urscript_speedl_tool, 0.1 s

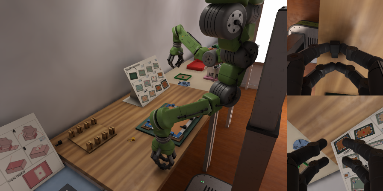R 221 433 1376, -4 99 16, -95 1 -32, 24, tips 18 -20 147, 18 20 147, -18 20 146, -18 -20 146. L 68 641 619, 5 99 11, -89 0 45, 11, tips 18 13 146, 18 -14 146, -18 -5 143, -18 7 143. Base. Camera 668, -2 44 90, 100 3 0

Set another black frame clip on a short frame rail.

speedl(in_tool([0.000, 0.000, 0.000, 0.00, 0.00, 0.00]), a=5) # right
rq_move(206) # right
set_thumb([0.000, 0.000, 0.000]) # right
set_index([0.000, 0.000, 0.000]) # right
set_middle([0.000, 0.000, 0.000]) # right
set_ring([0.000, 0.000, 0.000]) # right
speedl(in_tool([-0.022, 0.000, -0.151, 0.04, -0.01, 0.00]), a=5) # left
rq_move(255) # left
set_thumb([0.000, 0.011, 0.006]) # left
set_index([0.000, -0.022, 0.007]) # left
set_middle([0.000, -0.022, 0.013]) # left
set_ring([0.000, 0.018, 0.008]) # left
set_base([0.000, 0.000, 0.00])
